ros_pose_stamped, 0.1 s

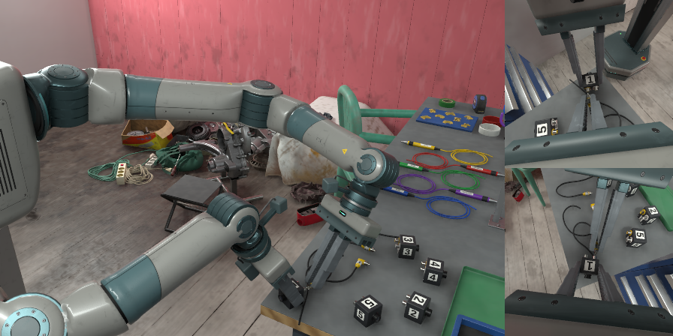R 583 347 26, 17 46 -87, 94 -34 0, 39. L 613 397 39, -18 -47 -86, -93 36 0, 9. Camera 974 -295 705, -53 70 -47, 80 60 1
right_pose: {position: {x: 0.5829, y: 0.3474, z: 0.0262}, orientation: {x: -0.792, y: -0.554, z: -0.210, w: 0.147}}
right_gripper: {position: 0.0391}
left_pose: {position: {x: 0.6130, y: 0.3974, z: 0.0389}, orientation: {x: 0.546, y: -0.795, z: 0.148, w: 0.217}}
left_gripper: {position: 0.0090}

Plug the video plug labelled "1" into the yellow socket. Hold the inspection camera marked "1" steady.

right_pose: {position: {x: 0.5829, y: 0.3473, z: 0.0263}, orientation: {x: -0.792, y: -0.554, z: -0.210, w: 0.147}}
right_gripper: {position: 0.0294}
left_pose: {position: {x: 0.6102, y: 0.3904, z: 0.0384}, orientation: {x: 0.547, y: -0.795, z: 0.149, w: 0.217}}
left_gripper: {position: 0.0003}
